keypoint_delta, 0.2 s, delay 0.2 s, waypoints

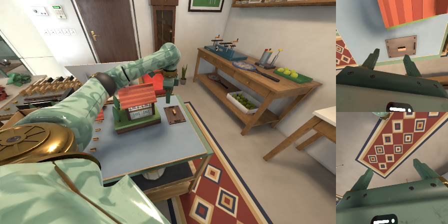R 493 295 -278, 1 100 0, 35 0 94, 110. L 9 345 502, 0 100 0, 12 0 99, 66. Base. Head 39 42. Camera 539, 1 67 74, 100 -1 0

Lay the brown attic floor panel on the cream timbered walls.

R499499500502501501502500501 L540610549467500504533500500 B500500500 E498500
